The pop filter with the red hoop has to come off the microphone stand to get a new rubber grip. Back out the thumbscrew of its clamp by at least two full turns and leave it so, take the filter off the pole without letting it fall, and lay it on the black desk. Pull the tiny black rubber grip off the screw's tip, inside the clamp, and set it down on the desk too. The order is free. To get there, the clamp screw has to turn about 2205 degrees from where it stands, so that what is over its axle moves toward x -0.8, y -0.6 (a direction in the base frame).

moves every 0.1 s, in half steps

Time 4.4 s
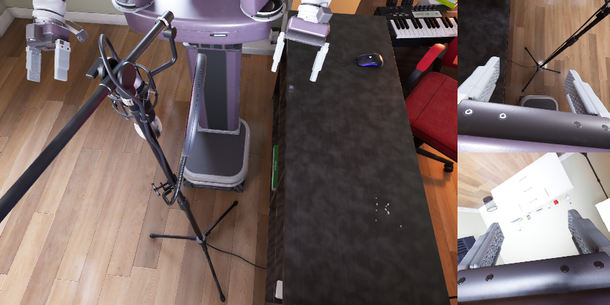C562 R379636377493550414592470475094e395538433 L538637381477573436403489523094e537528428

hold
R500502500 L500502500
R500508500e500510500 L500508500e500510500
R500516500e502518501 L500518500e499518502
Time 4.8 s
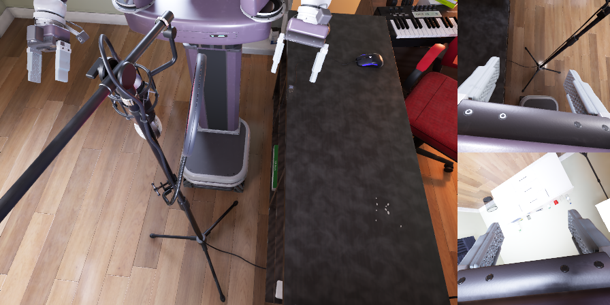C562 R379637377493550414592470475094e394539433 L538639381477573436403489523094e537529428

R502526501e502528501 L500526500e499528502
R502534501e500536500 L502534501e500536500
R500542500e497542498 L502544501e504542498
R500550500e493550496 L500550500e507548495
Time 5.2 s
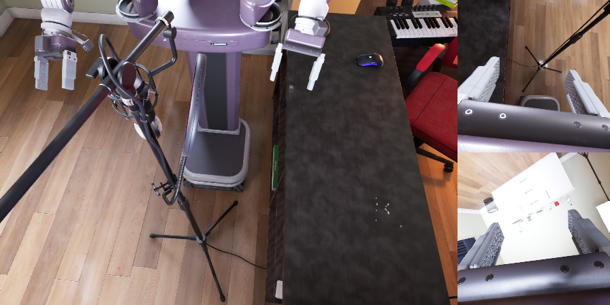C562 R379646377493550414592470475094e394547433 L538647381477573436403489523094e538537427

R500550500e495550497 L500550500e506550497
R500546500e498548499 L500548500e501548498
R500546500e500546500 L500546500e500546500
R502544501e502546501 L500544500e497544501
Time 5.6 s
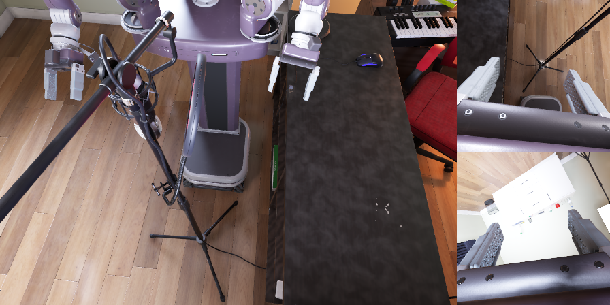C562 R379656377493550414592470475094e393558432 L538658381477573436403489523094e539547427

R502542501e502542501 L502542501e497544501
R500542500e502542501 L502542501e499542502
R500542500e500544500 L500542500e500544500
R500544500e500544500 L500544500e501544498
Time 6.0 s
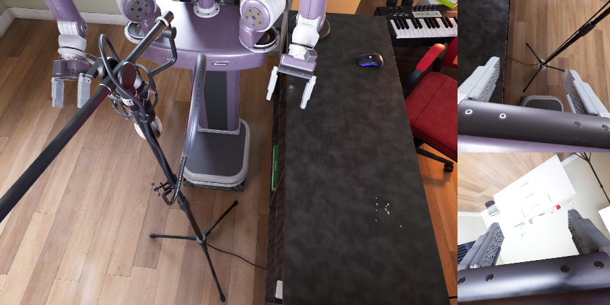C562 R379666377493550414592470475094e393567432 L538668381477573436403489523094e538557427

R500544500e500546500 L500544500e500544500
R502544501e500544500 L500544500e500544500
R502540501e502542501 L500540500e496542502
R500540500e502542501 L502540501e497542501
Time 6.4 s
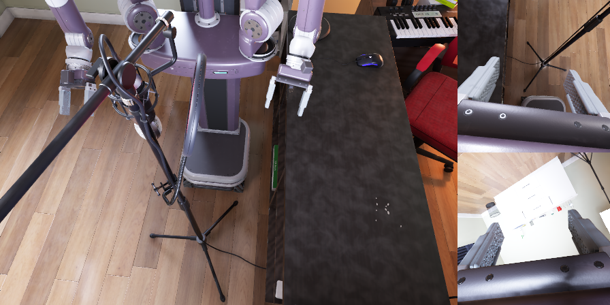C562 R379675377493550414592470475094e393577432 L538677381477573436403489523094e538566427

R500542500e500542500 L502542501e500542500
R500542500e500542500 L500542500e500544500
R500542500e500544500 L500544500e500544500
R500544500e500544500 L500544500e500544500
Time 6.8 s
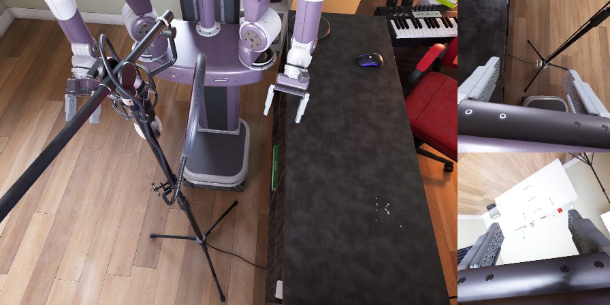C562 R379685377493550414592470475094e393586432 L538687381477573436403489523094e538576427

R502542501e500544500 L500542500e500544500
R502540501e502540501 L500540500e499542502
R500542500e500542500 L502542501e500542500
R500542500e500542500 L502542501e499542502
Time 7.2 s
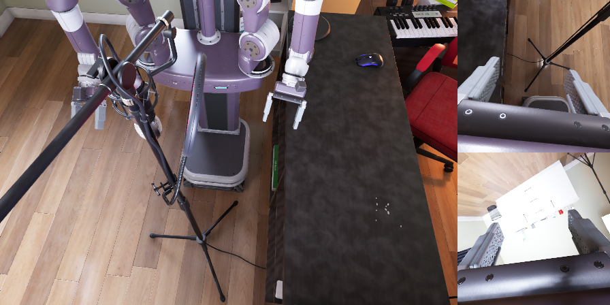C562 R379694377493550414592470475094e393596432 L538696381477573436403489523094e538585427

R500538500e503538502 L500538500e496540502
R500530500e509532505 L500530500e491534504
R500522500e509526505 L500522500e490526506
R502514501e505516503 L500514500e496516502
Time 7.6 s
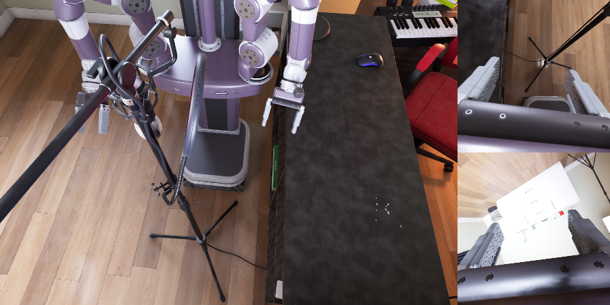C562 R379701377493550414592470475094e395603433 L538702381477573436403489523094e537593428

Le499510502
hold
hold
R498500499500500500460 L501502503501502498500
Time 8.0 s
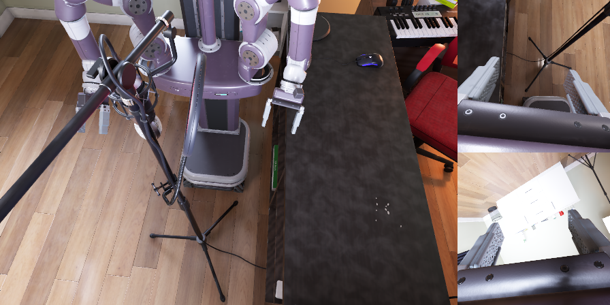C562 R379701377493550414592470475094e395604433 L538703381477573436403489523094e536594428

R497496489498498496460 L501510505504512493500
R497490477492496493460 L503518511508524486500
R495484465489496491460 L510526515513536477500
R495480456488494489460 L515530518516544472500
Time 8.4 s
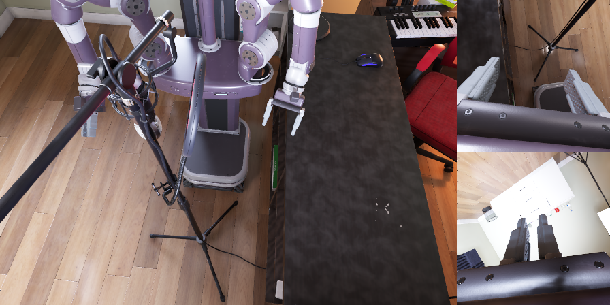C562 R378698371498546411591463479002e394605431 L539707384474581447409499542094e538594426

R497478450487492486484 L522530517517548471500
R499478449487492483500 L528530516515548470500
R503480451488492484500 L534528513514548469500
R506478450488490484500 L541524510512548468500
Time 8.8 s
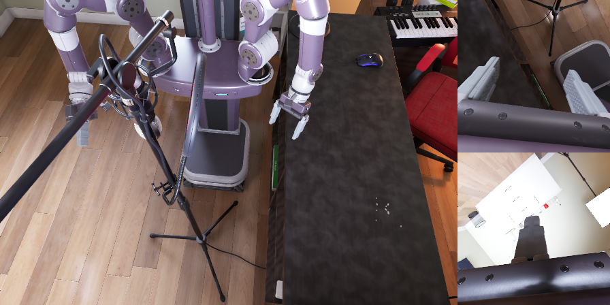C562 R378694360508537408587452488000e391606426 L546713387478591465432511573094e541595422

R507478451489490482500 L545520505510546467500
R508480454489488482500 L548518500510546467500
R512482456491488483500 L552514493508546466500
R515480458491488483500 L556510486506546466500
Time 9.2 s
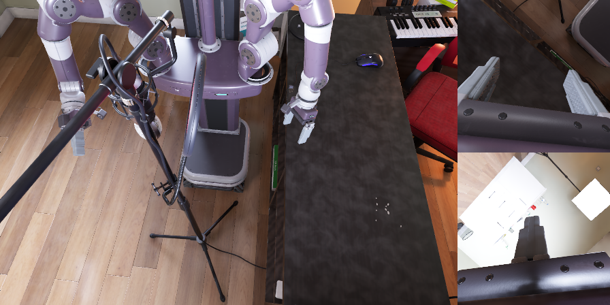C562 R380690350521529407580440499000e389609420 L557717386491597477466519592094e543596417

R517480459492488482500 L557508482506546466500
R519482460494488483500 L558504476504546465500
R519484463496486484500 L557500466502546464500
R521484464496486484500 L555498460502546464500
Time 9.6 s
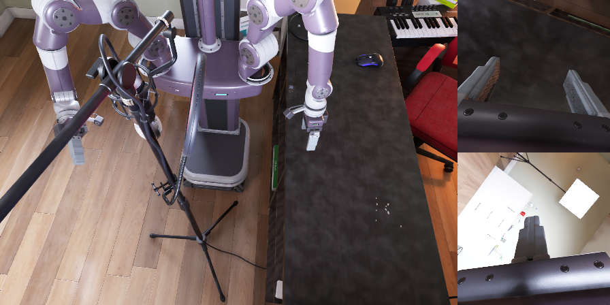C562 R384687341533522408571430509000e388611415 L569718380508597479506520598094e545598413

R523484465497486482500 L555492453500546463500
R526484467497486482500 L552488447500546463500
R527484469498486483500 L548486440498546464500
R526486471499484486500 L543484433498546464500
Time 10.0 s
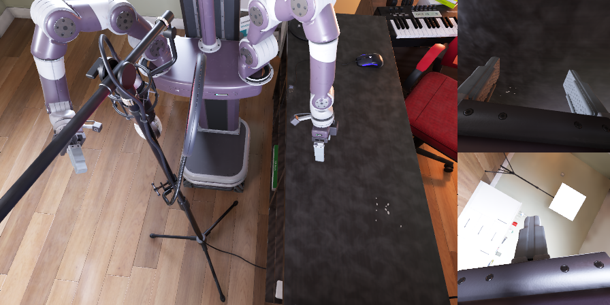C562 R390684333546516412560422517000e387614409 L580716367526593473544514589094e545600408

R528488472500484484500 L537478429495546465500
R529488473500484484500 L531474423493546464500
R530488476502484485500 L524470419493546464500
R531488479502484485500 L517468415492546465500
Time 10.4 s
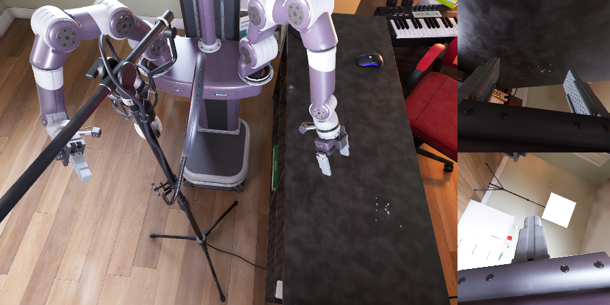C562 R396681326557511419548415523000e388617403 L586711350537583458574500567094e544604405

R533488480502484485500e499510486 L509468413489546466500e490524494
R533490480504484486500 L501466410488546465500
R533492482505484487500 L490462409488546465500
R533490482505484487500 L481460408487546467500
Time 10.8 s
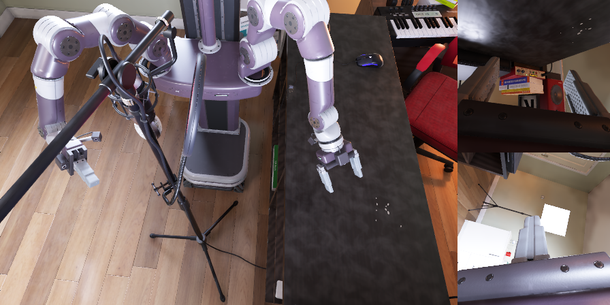C562 R403680322568506427535410525000e389620398 L586704329539569439591483538094e543608402

R534492485505482487500 L473460411486546469500
R536494486505482487500 L463460412484546468500
R535494488507484488500 L454460416482546467500
R535494488509482489500 L446460418481548468500
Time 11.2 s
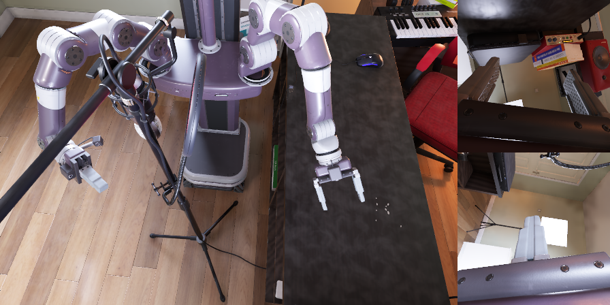C562 R411679318577503437523406524000e391624394 L577696310529552420592462509094e542612397

R536494490509482489500 L437458422480548470500
R537496491508482491500 L428458428480546470500
R535496492508482491500 L420460435479546472500
R535496495509482492500 L412462440479548472500
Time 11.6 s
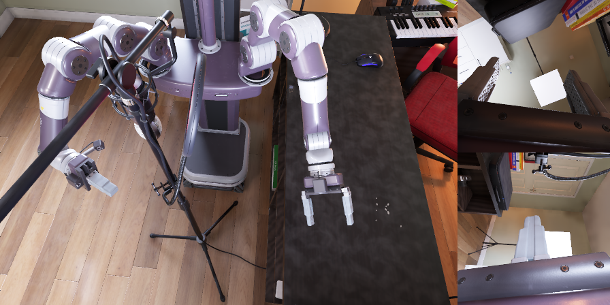C562 R419678316586501448513403520000e393628389 L561688294508535407580442485094e540615392

R537498496511484493500 L407464449478548474500
R537498496511484493500 L402464457476548474500
R536498498511482493500 L396466468476548474500
R535500499511482493500 L392468475476550477500
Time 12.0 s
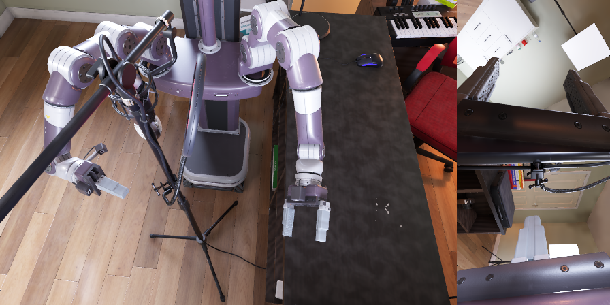C562 R427678315592500460506401512000e396631385 L539680284479520404558424471094e538618387

R534500501511482493500 L391472485475550479500
R536500502512482495500 L389476496474550481500
R535500504511484497500 L388480507474550481500
R530502504511486497500 L387482516473550482500
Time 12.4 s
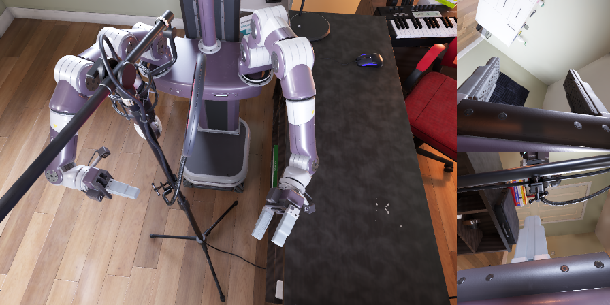C562 R434679314596500472501400504000e399635381 L515676284447508416534411470094e535622382

R524500502508488498500 L390486527473550482500
R519500504505490499500 L392488535474552485500
R510498503503494499500 L396492544473552487500
L401498551475552488500
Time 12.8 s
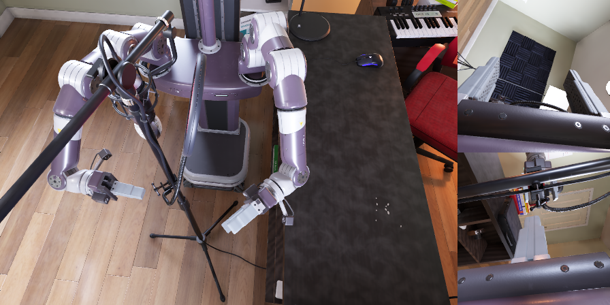C562 R438679315598500478500400500000e401637379 L492674291420501440513403480094e531626378

L408502560476552489500
L415504567475552490500
L430506566478550494500
L443508562482544494500
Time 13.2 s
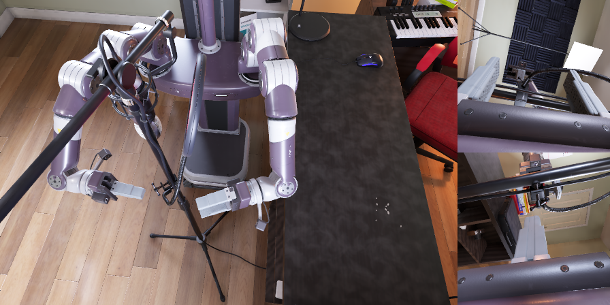C562 R438679315598500478500400500000e401637379 L474675304404500473502400494094e527631374

L458506552486534496500
L472504541489526498500
L486504524494516499500
hold
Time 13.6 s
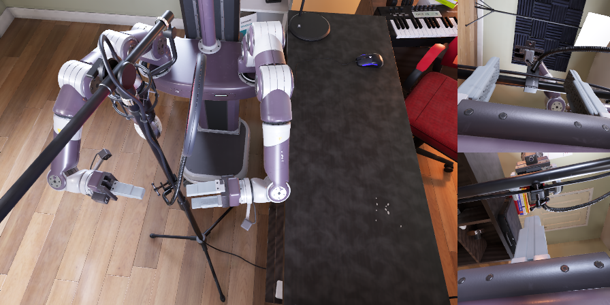C562 R438679315598500478500400500000e401637379 L469677311401500489500400500094e525634372

hold
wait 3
R502498504 L501496503
R501496505
L501496503
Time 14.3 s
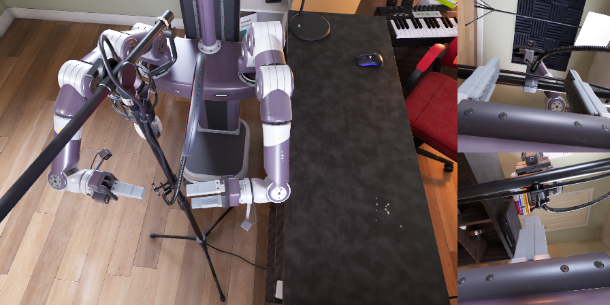C562 R438679315598500478500400500000e401637379 L469676311401500489500400500094e525633372

hold
hold
L480496502500502500500
L461496503500506500500
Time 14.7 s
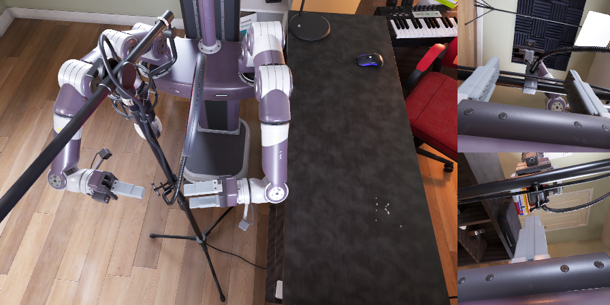C562 R438679315598500478500400500000e401636379 L466676312400500491500400500094e524633372

L450496503500506500500
L448496502500504500500
L446498501
L446498501
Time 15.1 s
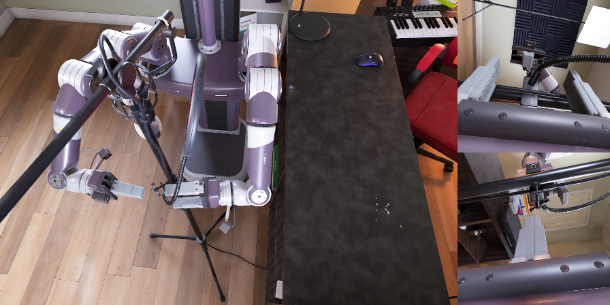C562 R438679315598500478500400500000e401636379 L454676311400500494500400500094e518635371

L451498502
L460498502
L485498505500494500500
L507498511500490500500
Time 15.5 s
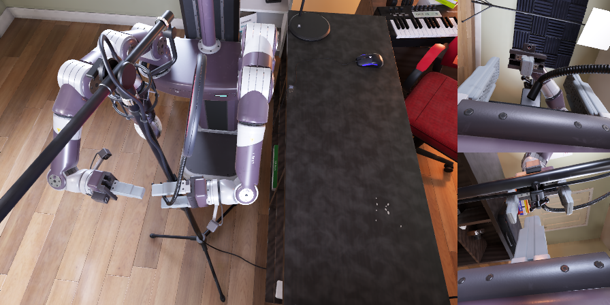C562 R437679315598500478500400500000e401636379 L448676312400500491500400500094e513634372

L522496515500488500500
L522498515500488500500
L522498515500488500500
L520498514500488500500
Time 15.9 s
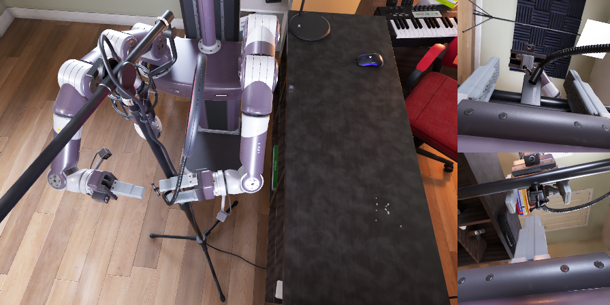C562 R438679315598500478500400500000e401636379 L453676315402500481500400500094e515629376

L511498509
hold
hold
hold
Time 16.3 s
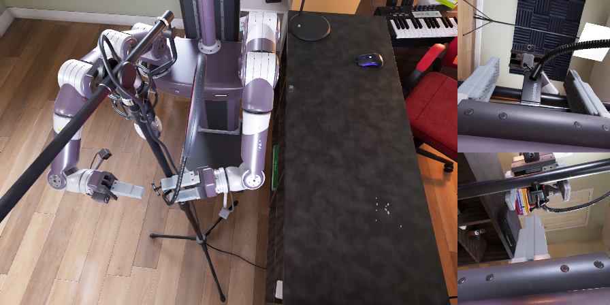C562 R438679315598500478500400500000e401637379 L453676315402500480500400499094e516628377

hold
hold
hold
hold
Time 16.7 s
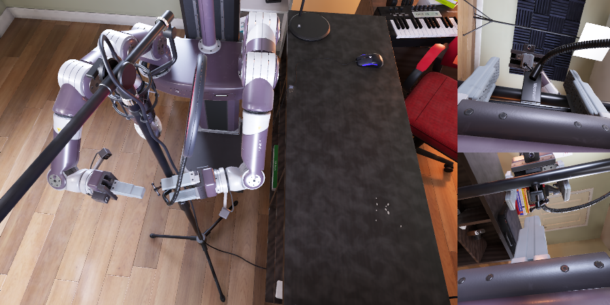C562 R438679315598500478500400500000e401636379 L453676315402500480500400500094e516628377

hold
hold
hold
hold
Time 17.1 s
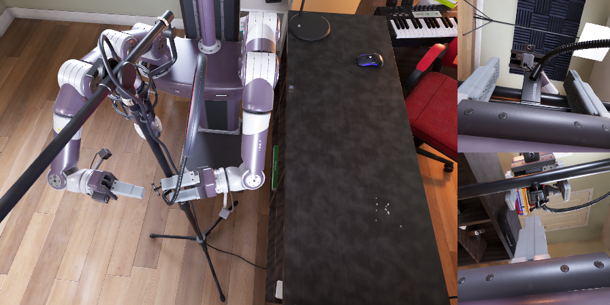C562 R438679315598500478500400500000e401636379 L453676315402500480500400500094e516628377

hold
hold
R507502504 L503498502500500500460
R514506508501500498500 L503500502500500500460
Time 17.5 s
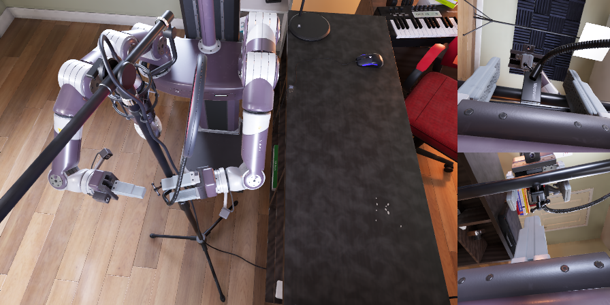C562 R438679315598500478500400500000e401636379 L454676315402501480500400499076e516628377

R516506509 L501500503499500502460
R516504509 L501498503499500502460
R516504509500498500500 L501498503500500500460
R516502509 L501500503501500498475
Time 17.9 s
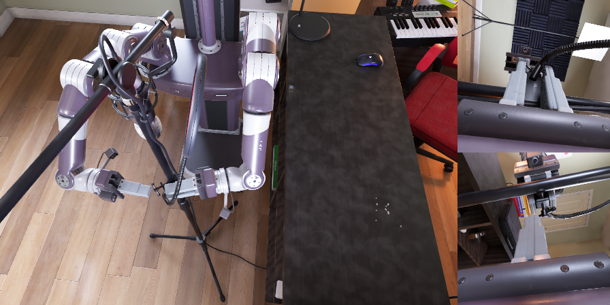C562 R442681317598499479499400499000e402636379 L454676315402500480500400500024e516628377

R516502509
R514500508
R509498505
R505496503
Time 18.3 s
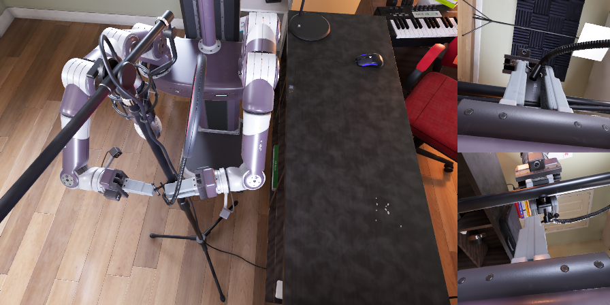C562 R444681318598499479499400499000e404635379 L454676315402500480500400500024e516628377

hold
hold
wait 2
R509506489
R517514478
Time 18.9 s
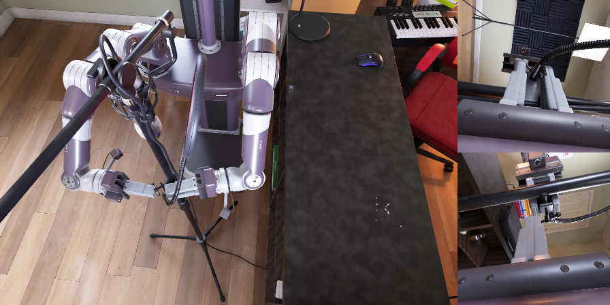C562 R446682316598499479499400499000e404636378 L454676315402500479500400500024e516628377

R521506471
R520492473
R517478478
R513470485
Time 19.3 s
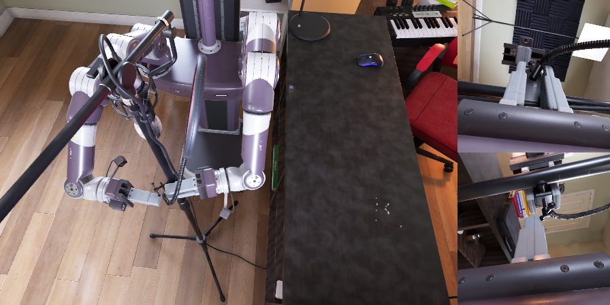C562 R449680310598499479499400499000e407639376 L454676315402500479500400500024e516628377

R509464492
R503464499
R497462505
R494464510
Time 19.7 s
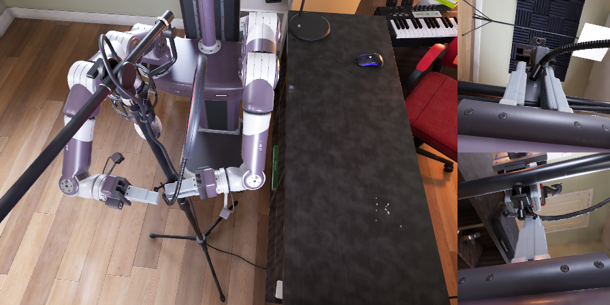C562 R449673310598500479499400499000e408635377 L454676315402500480500400499024e516628377

R489470519
R482478527
R479490532
R481504533
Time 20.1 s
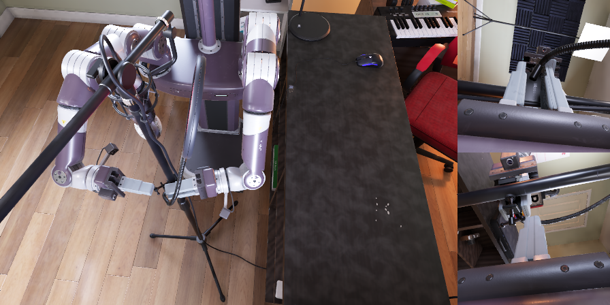C562 R446669315598499478499400499000e406630381 L454676315402500480500400499024e516628377

R486518529
R490526522
R495532513
R499534506
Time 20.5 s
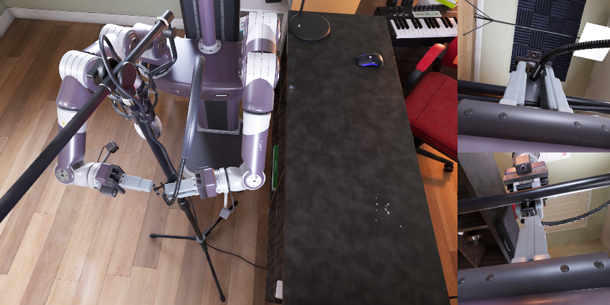C562 R444675318598499479499400499000e404631381 L454676315402501480499400499024e516628377

R502532501
R506532494
R512526484 L501496503
R518520476
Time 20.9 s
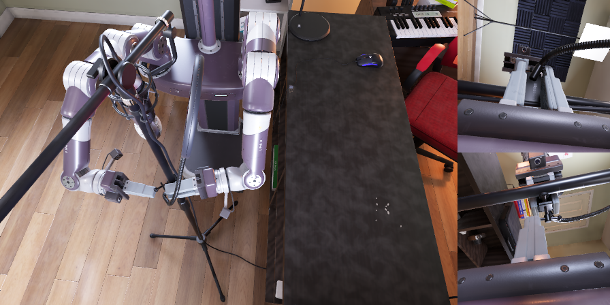C562 R445682316598499479499400499000e404636378 L454676315402501479499400499024e516628377

R520504473
R523492472
R520480477
R516470484
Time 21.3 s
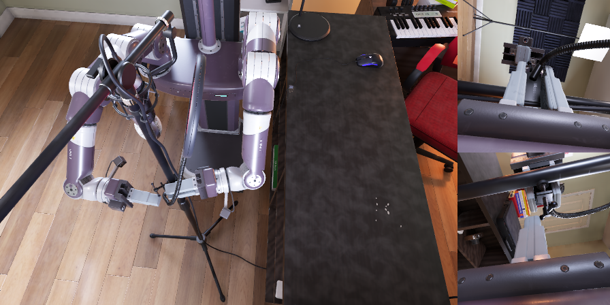C562 R449680310598499479499400499000e407640376 L454676315402500479500400499024e516628377

R509464492
R505462499
R500462504
R494464510
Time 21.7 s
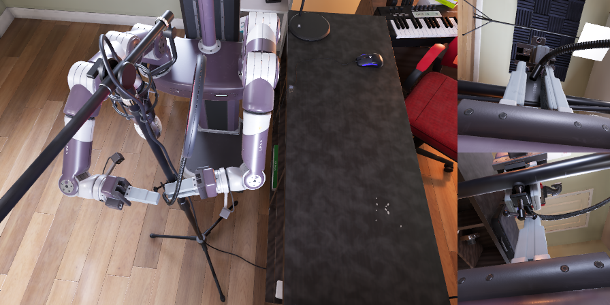C562 R449673309598499479499400499000e408635377 L454676315402500480500400499024e516628377

R487470518
R482476527
R479490532
R481504533
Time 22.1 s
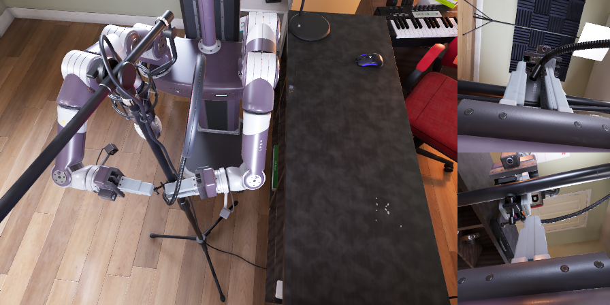C562 R445670315598499478499400499000e406630381 L454676315402500480500400499024e516628377

R486518529
R490526522
R494530515
R498532508
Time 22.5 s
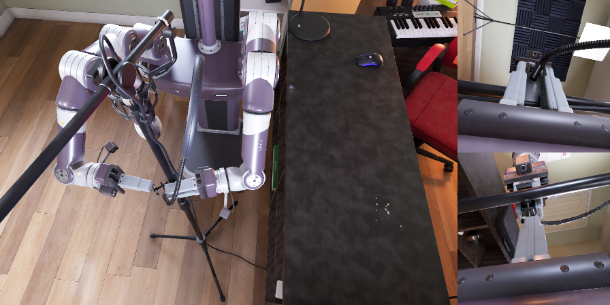C562 R443675318598499479499400499000e404631381 L454676315402501480499400499024e516628377

R503532499
R507532492 L501496503499500502500
R512528484
R517520478
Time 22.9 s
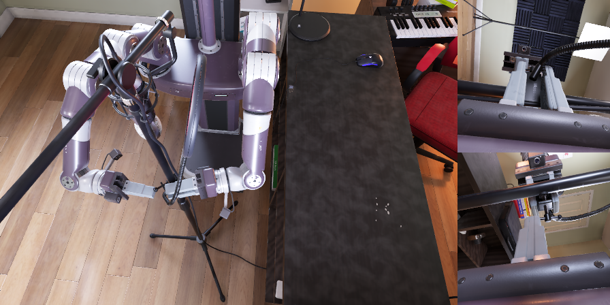C562 R445682316598499479499400499000e404637378 L454676315402500480500400499024e516628377

R520506473
R523492472
R520480477
R516470484
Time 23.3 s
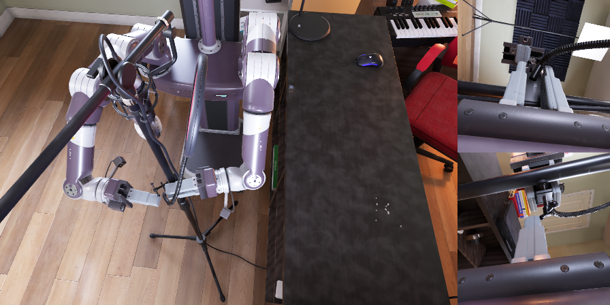C562 R449680310598499479499400499000e407640376 L454676315402500480500400500024e516628377

R509464492
R504462498
R500462504
R494464510
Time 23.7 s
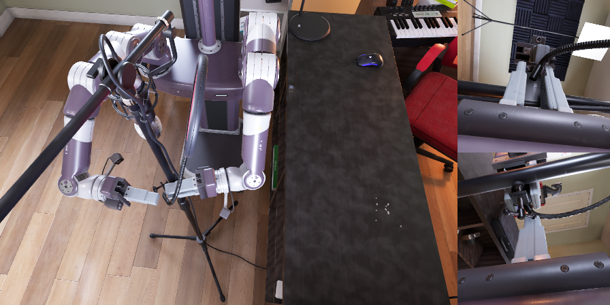C562 R449673309598499479499400499000e408636377 L454676315402500480500400500024e516628377

R489470519
R482476527
R479490532
R481502533
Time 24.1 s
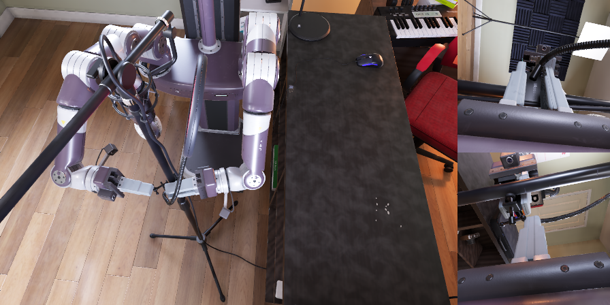C562 R445670314598499478499400499000e406630381 L454676315402500480500400500024e516628377

R486516529
R490526522
R494532515
R498532508
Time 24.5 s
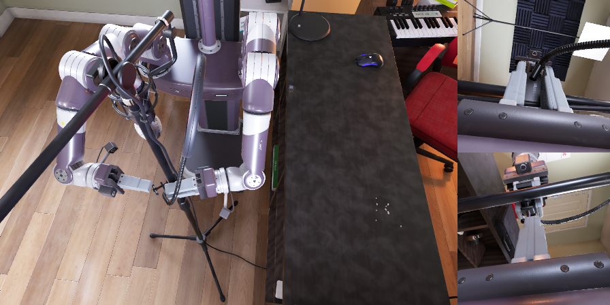C562 R443675318598499479499400499000e404631381 L454676315402500480500400500024e516628377

R503532499
R507532492
R512528486
R517520478
